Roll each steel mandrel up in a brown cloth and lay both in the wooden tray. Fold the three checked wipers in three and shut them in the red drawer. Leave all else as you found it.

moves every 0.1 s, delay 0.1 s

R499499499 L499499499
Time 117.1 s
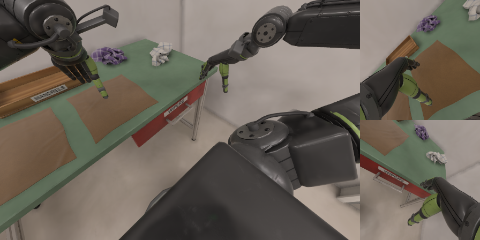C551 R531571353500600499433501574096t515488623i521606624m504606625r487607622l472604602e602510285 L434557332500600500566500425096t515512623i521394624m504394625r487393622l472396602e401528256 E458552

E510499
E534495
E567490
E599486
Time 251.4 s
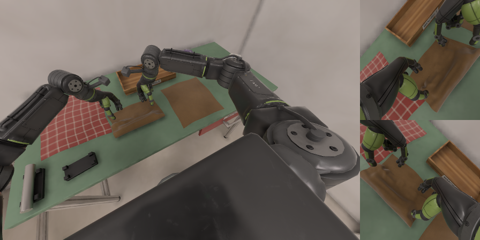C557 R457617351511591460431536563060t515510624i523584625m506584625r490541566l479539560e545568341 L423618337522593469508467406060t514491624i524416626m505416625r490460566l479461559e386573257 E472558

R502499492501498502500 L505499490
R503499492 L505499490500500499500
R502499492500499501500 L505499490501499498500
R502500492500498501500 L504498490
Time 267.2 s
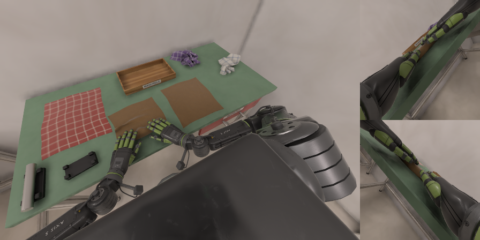C557 R477643313459587525426451546030t555604574i527644596m504654602r482645597l460623585e586597313 L444642296502587549497549413029t555396575i527357597m505347602r482355597l460377585e385598201 E472558

R504503493i500491509 L503503492
R503503495i500490509 L502503494
hold
Li499507507
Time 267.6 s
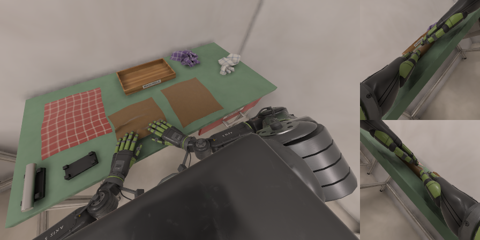C557 R478643310458587525426451546030t555604574i527643598m505654602r482645597l460623585e587597312 L445642293502588548497548413028t555396575i528358599m505347602r482355597l460377585e385598199 E472558

Li498506506
Ri499494506 L499503501i498503503
R499502502i499497503m500498502 L499502501i498500500
R498501505i499499502 L498501504i498498498r501501501
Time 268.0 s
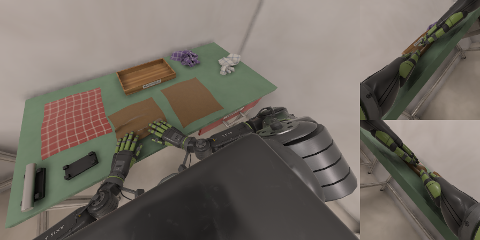C557 R478644310459588525425452546028t555604574i528637603m505655600r482646596l460623585e587597312 L445643293502588548497548412027t555396575i527363603m504345600r482354596l460377585e386598199 E472558

R496500508i499501500r500499501 L496500507i498497498m500502503
R496500509i499501499m499498503e495497508 L495500508i498497497r501501502
R496500508i499501499 L495500508i499498498m500503503
R496500508i499501498m500498503 L496501507i499501500m500503503
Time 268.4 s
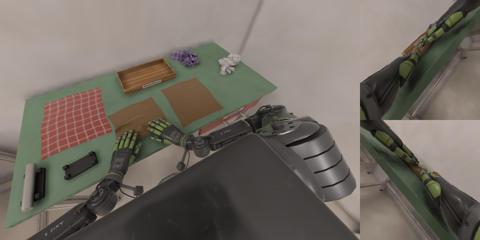C557 R477643312459588525425452546028t555604574i528640601m504654601r482645597l460623585e586596313 L444643295502588547497547412029t555396575i526358599m504345601r483354597l460377585e385598200 E472558

R496501508i498501499m500497503 L496502507i500501501m500502503r500499499
R496501508i498501499 L495502507i500501500r499499498
R495502508m501497502 L495503507i500501500
R495502508 L495504508i499501499m501502502
